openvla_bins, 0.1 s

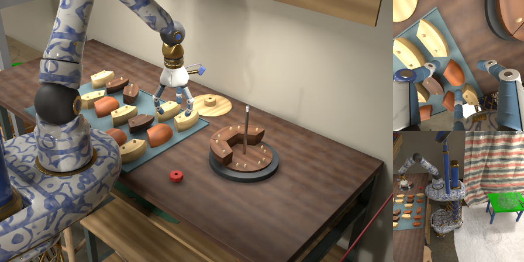R -67 -76 1570, 1 84 54, -18 53 -83, 79, tips 0 -48 147, 41 24 147, -41 24 146. Base. Camera 918, 1 -84 -54

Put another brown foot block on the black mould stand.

116 121 141 127 101 111 142 128 128 128 128 128 128 128 128 128 128 128 128
